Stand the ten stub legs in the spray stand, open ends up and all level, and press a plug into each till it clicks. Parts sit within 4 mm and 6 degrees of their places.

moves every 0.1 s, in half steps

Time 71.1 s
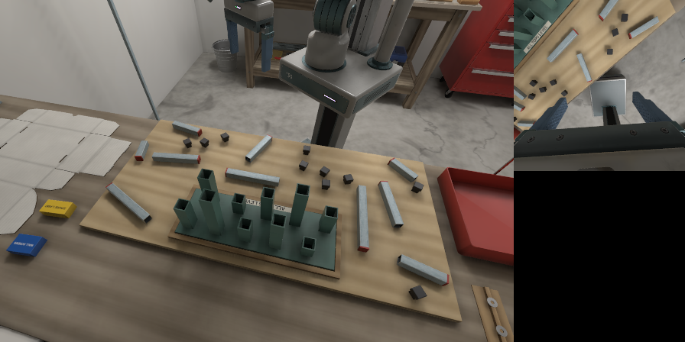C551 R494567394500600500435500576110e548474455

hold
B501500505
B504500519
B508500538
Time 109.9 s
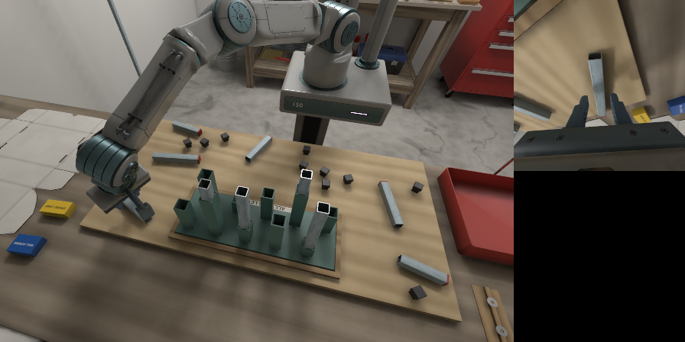C551 R419621329466591526440500420036e483544386

R500500500
hold
hold
R501500498
hold
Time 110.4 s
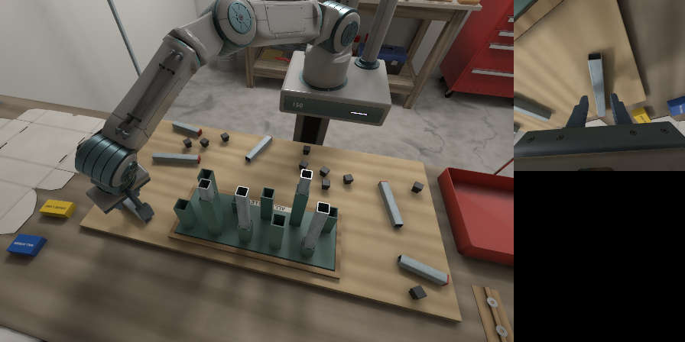C551 R419621329467591525440500420036e483544386

R503500499
hold
hold
hold
R500526500
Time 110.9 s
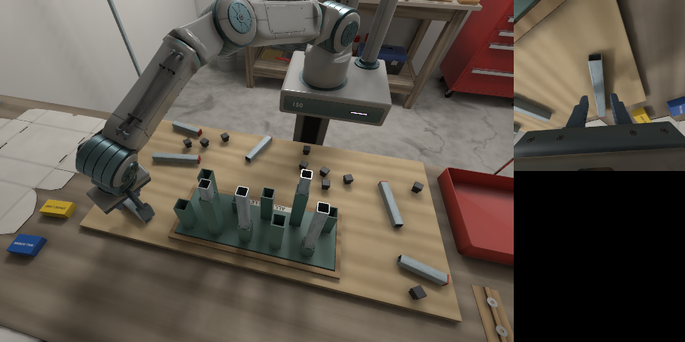C551 R419621329467591525440500420036e483544386

R500548500
R498544499
R500522500499498502464
hold
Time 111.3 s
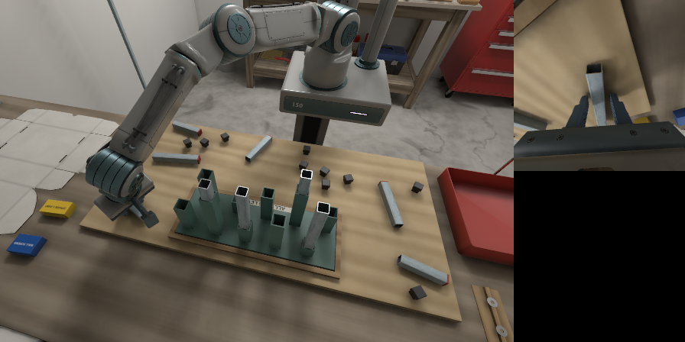C551 R419629329466591525440500420025e483548385

R500502500500500500500
hold
R501500498
R507494499497502503500
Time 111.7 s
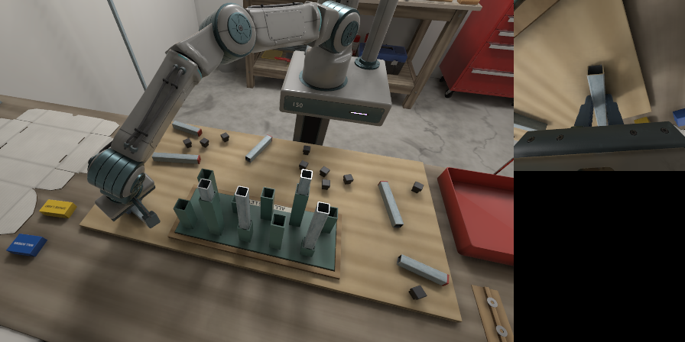C551 R419629329466591525440500420019e483548385

R514484497491504505500
R533456499482512512500
R551432498471518516500e510386550
R568414498462520519500
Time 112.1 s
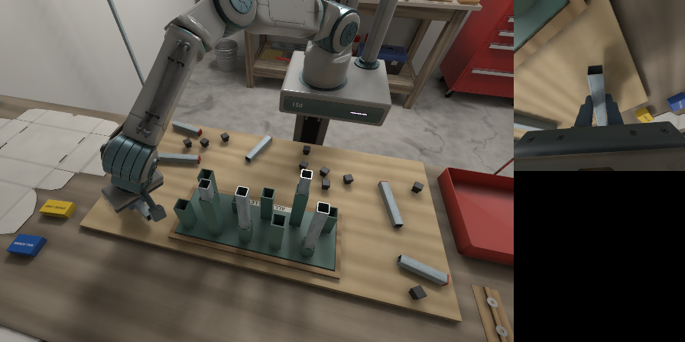C551 R425621328461590517435485426019e484533391

R575410497455518518500
R578408496453516515500
R578408496450514510500
R578408496449512502500
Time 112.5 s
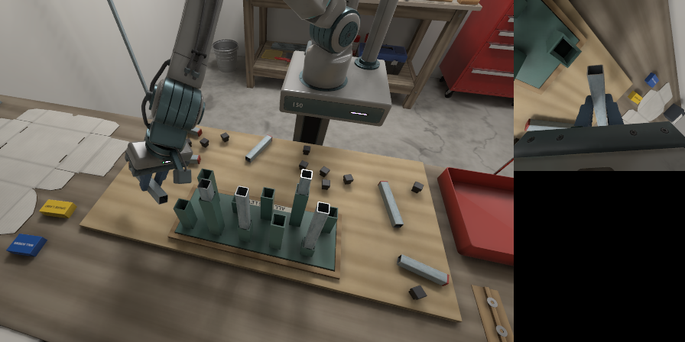C551 R441602327451587491430455445019e495505404

R578408496447510497500
R578408496446510490500e567418574
R578410496442510482500
R576412495439510474500
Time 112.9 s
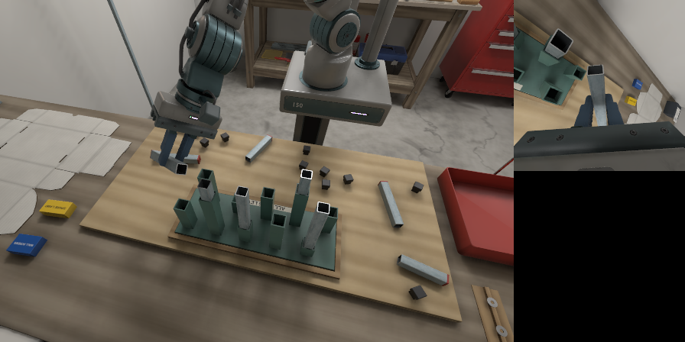C551 R457583327455580461423443471019e510487419

R576416495438510467500
R577436493438512461500
R577460491436514456500
R578482490435516449500
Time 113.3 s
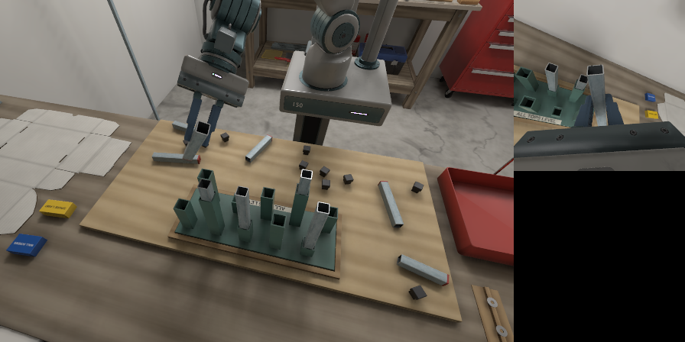C551 R474570326470566431408460502019e523478429

R574496490437518448500
R556522495450518455500
R540548497464516467500
R521574496479510483500
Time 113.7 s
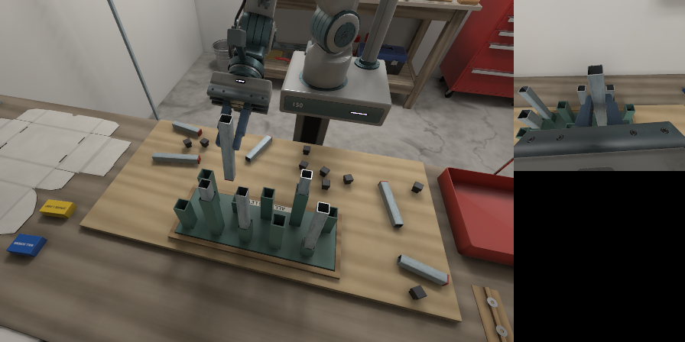C551 R487574325479545413403496522019e522479426

R507586499
R500570500
R502542501
R504516502
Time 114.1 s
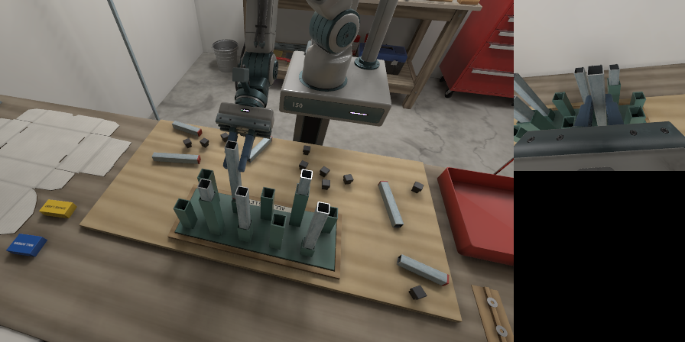C551 R487588325478542412403500524019e511486418

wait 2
R500500500
hold
R500504500
R500510500501500498500
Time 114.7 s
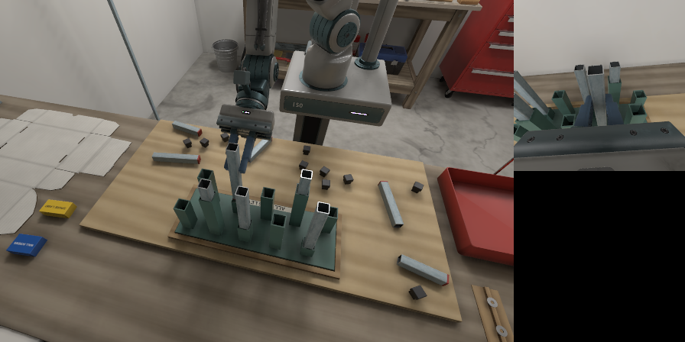C551 R488589325478542412403499524019e511487418

R500516500
R500516500
R500510500
hold
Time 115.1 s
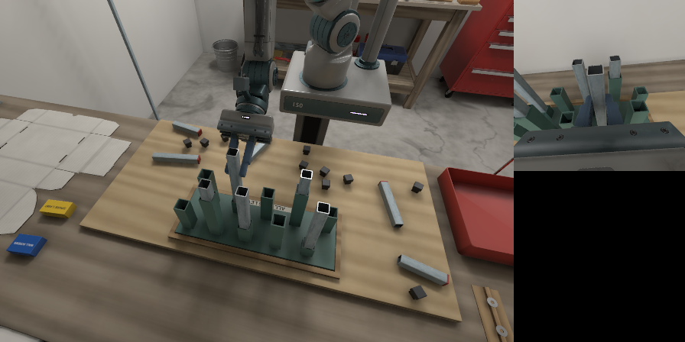C551 R488592325478543412403500524019e508488416

hold
hold
R500514500
R500528500
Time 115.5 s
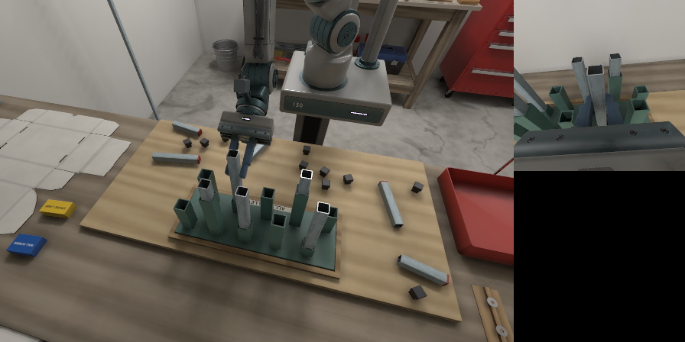C551 R488594325478543412403500524020e508489416

R500530500
R500522500500500500516
R500512500
hold
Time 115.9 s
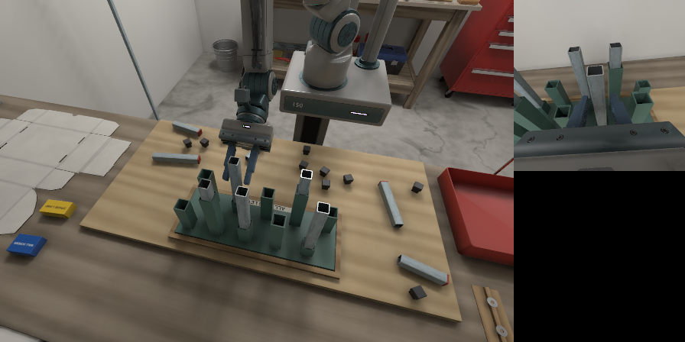C551 R487598325478543412403500524036e504492413

hold
R501498503
R505492515
R509484530
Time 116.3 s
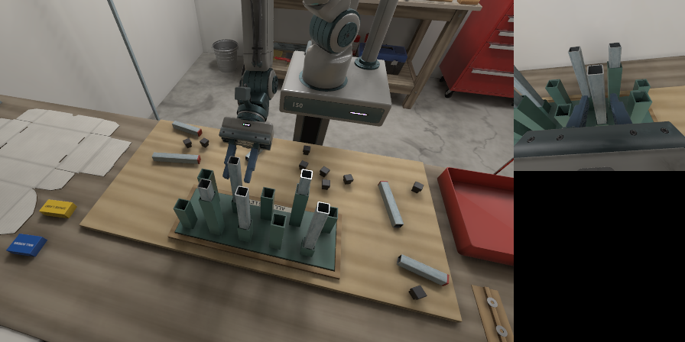C551 R488597327478543412403500524036e505492414

R511484541505500498500
R510492543514502493500
R508510547530506485500
R510524554549508475500
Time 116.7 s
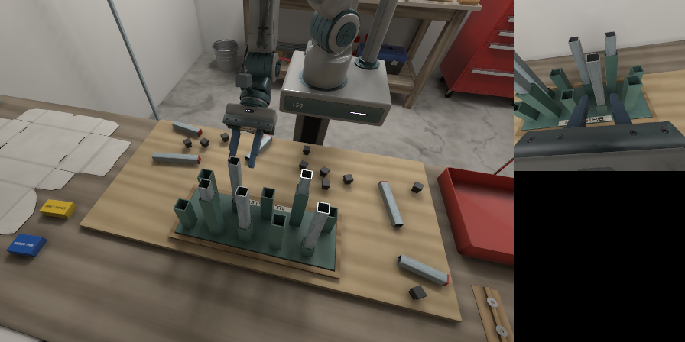C551 R490597337480558421404504527036e512485420

R509534560565510469500
R508540564573512466500
R507542566575514466500e459514530
R506540568576512465500e443528506
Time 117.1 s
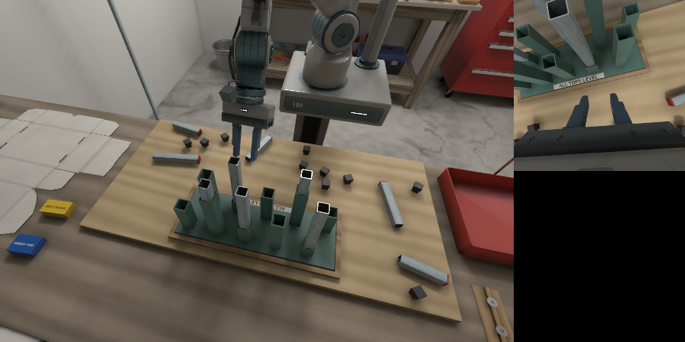C551 R492605350492592461408509539036e512483428

R513540566574512464500e440540477
R517542563575512462500
R514546565576512463500
R512548564574512464500
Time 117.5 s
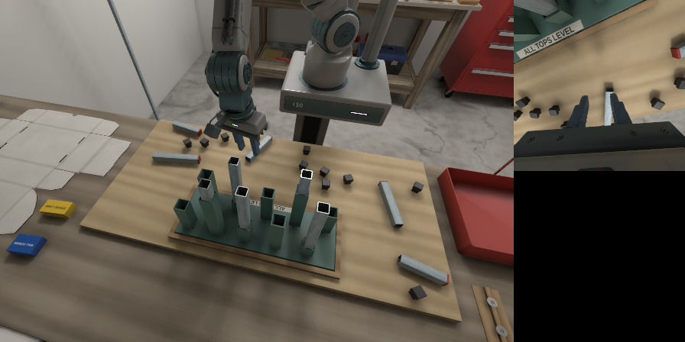C551 R494613364517598514415507552036e500493420

R511546561570510467500
R510540554563508470500
R508526538543506479500
R504514521524504489500
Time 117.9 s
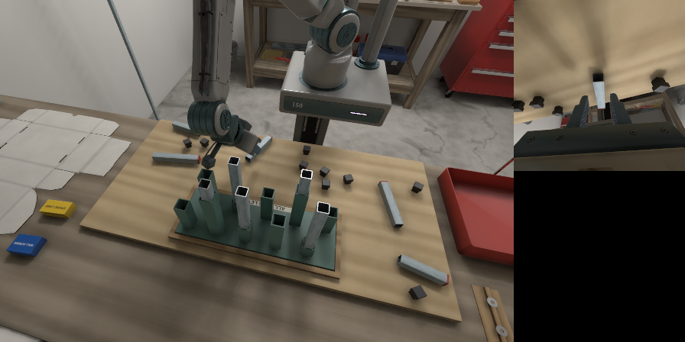C551 R495620373534582546418502558036e489509407

R504504510
R501502503
hold
hold
R500526500e486520496
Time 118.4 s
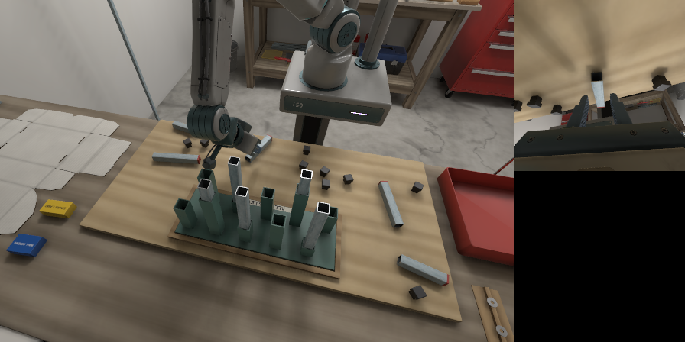C551 R496621374536580549419501558036e488511405

R502548501
R502544501
R501522498
hold
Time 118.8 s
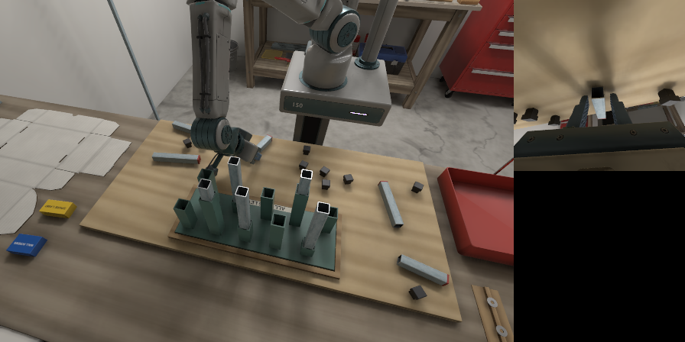C551 R496628374536580549419501558036e486516403

R500502500
R500500500500500500464
hold
R500500500
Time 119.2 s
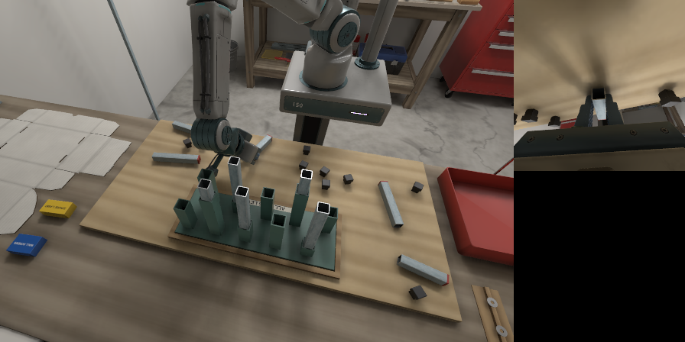C551 R496629374536580549419501558019e486516403

hold
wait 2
R500492494495498502500
R503480484486496507500
R506450459470494515500
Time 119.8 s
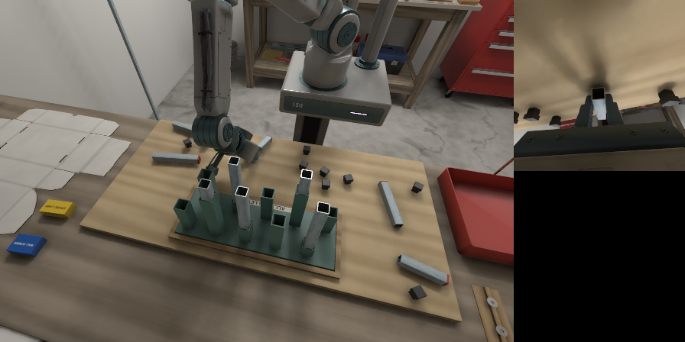C551 R496628373534581547418501558019e487513404

R509420437451490523500
R514398421438488528500e577388569
R515390413432486532500e589394577
R515388409430486533500
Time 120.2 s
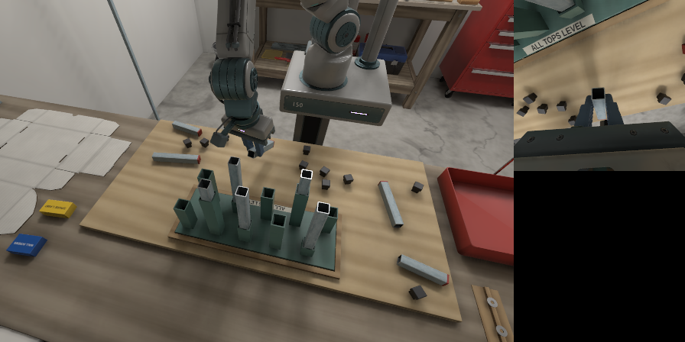C551 R498608357513599509413507548019e502492417

R515386409430486533500
R515386409428484533500
R513390408428484533500
R513408408430486533500
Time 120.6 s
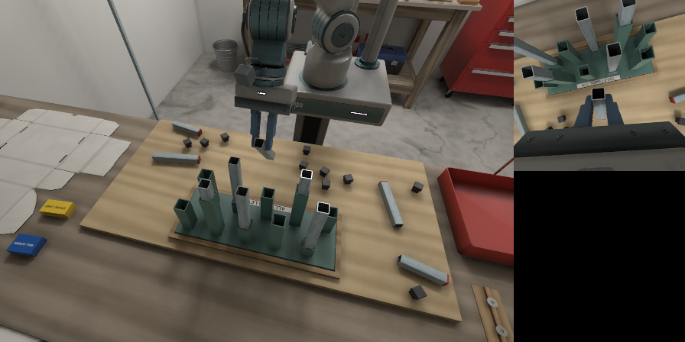C551 R502584338492591459406507534019e523478430

R513434412433486530500
R512470431447488523500
R508500451463492517500
R504516469476496511500
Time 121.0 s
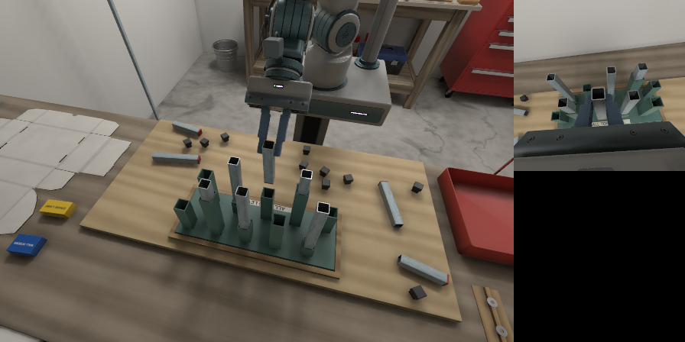C551 R504576325483568428403502525019e533476426

R500518485486498507500
R497512497
hold
hold
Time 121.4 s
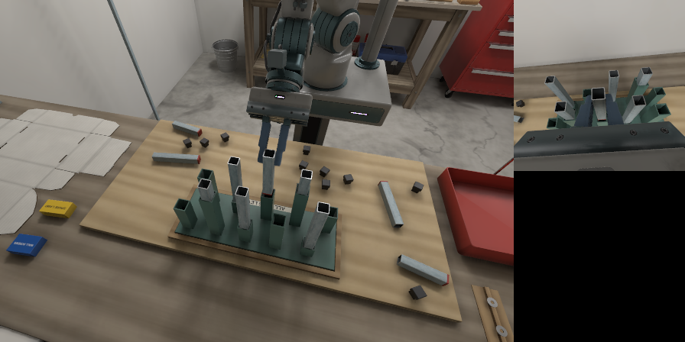C551 R504579321481560422403500524019e532477422

hold
hold
R500506500
R502512501
R502516501499500502500
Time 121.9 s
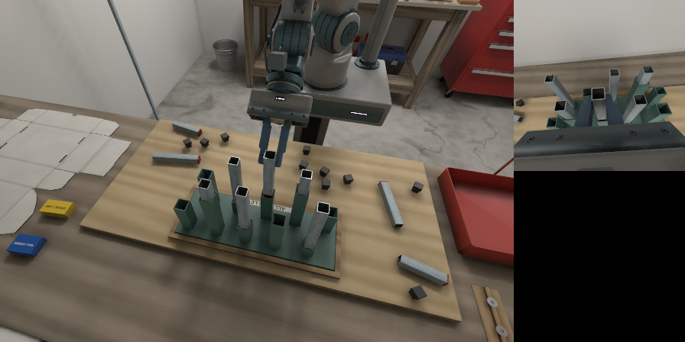C551 R505580321481560423403500524019e531477421

R500516500
R500512500
hold
hold
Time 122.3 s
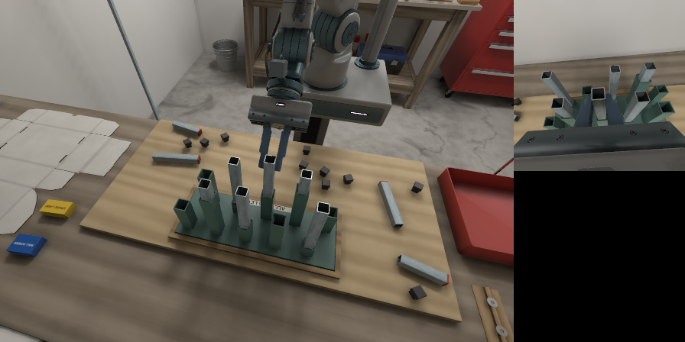C551 R505583322481560422403499524019e530478419

R500498500
R500500500
R500514500e485506494
R500528500
R500530500
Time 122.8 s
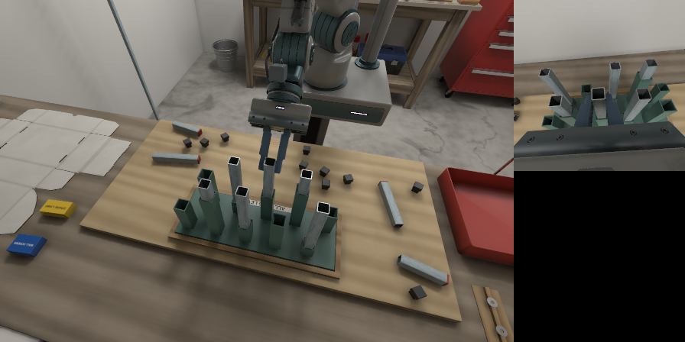C551 R505586322481560422403499524019e527479418

R500522500500500500517
R500512500
hold
hold
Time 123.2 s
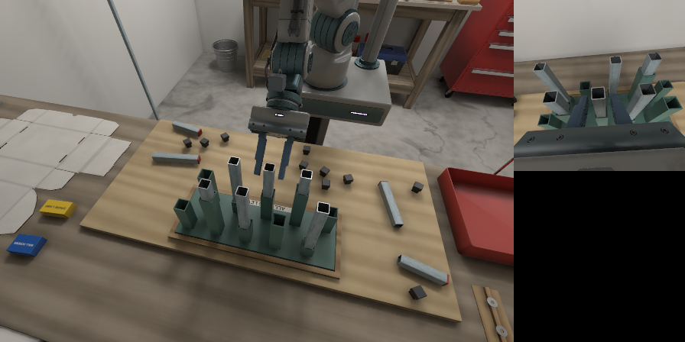C551 R505589321481560422403499524036e526481415

R501498503
R505488515
R509476530
R518466536505500498500
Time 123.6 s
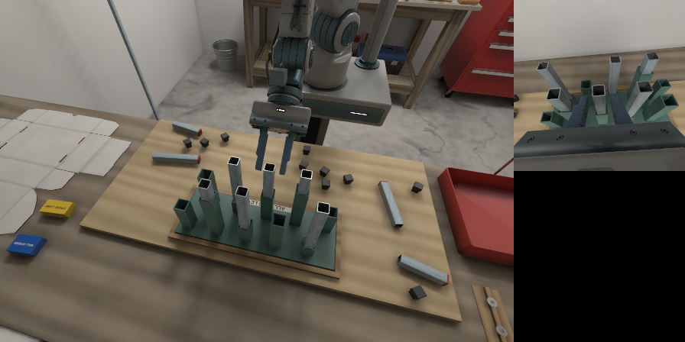C551 R506586324481560422403500524036e528479419

R526468531512498498500
R534482517519498497500
R540496504526498496500
R543504496528498495500
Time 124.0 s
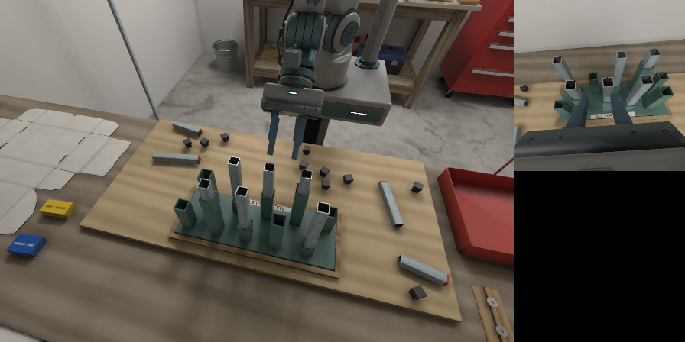C551 R512582329483570430403499523036e538475425

R546506498528498496500
R546510498528496496500
R543514496526496496500
R536520496524498495500
